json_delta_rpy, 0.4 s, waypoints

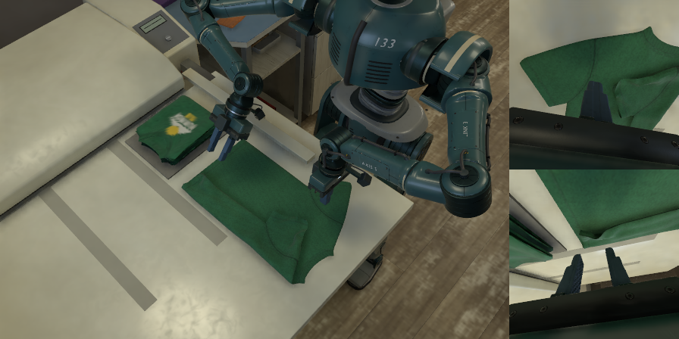R 446 -196 998, 62 -2 -79, 1 100 -2, 35. L 346 108 973, 10 1 -100, 100 1 10, 0. Base. Camera 928 500 2040, -39 -45 -80, -71 71 -5

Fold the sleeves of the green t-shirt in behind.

{"right": {"position": {"x": -9.5, "y": -0.9, "z": 2.0}, "rotation": {"roll": 1.8, "pitch": 1.5, "yaw": -5.0}, "grip": 0.26}, "left": {"position": {"x": -5.6, "y": -0.4, "z": -0.9}, "rotation": {"roll": 0.0, "pitch": 0.7, "yaw": 0.0}, "grip": 0.29}}
